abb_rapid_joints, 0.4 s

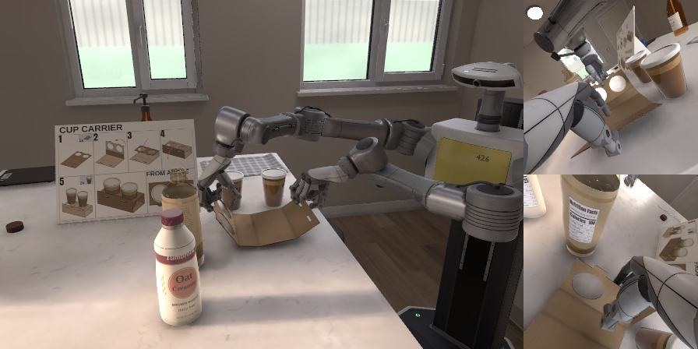R joints 92 48 -73 57 84 -87 56, 810 -306 80, -30 19 -94, 84 -42 -35, 16, tips 16 28 122, 17 74 124, 6 47 80, -11 43 71. L joints 90 22 -76 109 32 -76 88, 606 -209 65, 30 -19 -93, -83 42 -36, 16, tips 16 -28 122, 17 -73 123, 7 -47 80, -11 -44 71. Torso joints 583. Base. Camera 1289 545 540, -54 -76 -35, -81 58 -1
T_ROB_R: MoveAbsJ [92.0,47.5,-72.9,56.9,84.2,-87.0,56.2], vmax, fine, tool0;
T_ROB_R: g_MoveTo 16.4;
T_ROB_R: Set_thumb [16.0,27.9,122.1];
T_ROB_R: Set_index [17.3,74.4,123.8];
T_ROB_R: Set_middle [6.5,46.6,79.9];
T_ROB_R: Set_ring [-10.8,43.4,71.4];
T_ROB_L: MoveAbsJ [90.0,21.5,-76.2,108.9,31.9,-76.4,87.8], vmax, fine, tool0;
T_ROB_L: g_MoveTo 16.1;
T_ROB_L: Set_thumb [15.9,-27.7,122.4];
T_ROB_L: Set_index [17.5,-73.5,123.2];
T_ROB_L: Set_middle [6.8,-46.6,80.0];
T_ROB_L: Set_ring [-10.6,-43.8,71.2];
Set_torso [583.4];
Set_base [0.0,0.0,0.0];

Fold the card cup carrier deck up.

T_ROB_R: MoveAbsJ [93.3,50.5,-73.3,63.4,86.9,-89.4,60.0], vmax, fine, tool0;
T_ROB_R: g_MoveTo 13.8;
T_ROB_R: Set_thumb [15.5,27.8,121.8];
T_ROB_R: Set_index [17.9,69.1,122.1];
T_ROB_R: Set_middle [6.7,47.1,79.9];
T_ROB_R: Set_ring [-10.0,43.5,71.5];
T_ROB_L: MoveAbsJ [88.8,19.2,-77.5,101.3,21.9,-70.7,88.1], vmax, fine, tool0;
T_ROB_L: g_MoveTo 10.2;
T_ROB_L: Set_thumb [17.1,-33.2,121.7];
T_ROB_L: Set_index [17.3,-73.5,123.2];
T_ROB_L: Set_middle [6.9,-46.6,79.6];
T_ROB_L: Set_ring [-10.6,-43.9,71.4];
Set_torso [584.3];
Set_base [0.1,-0.1,0.0];
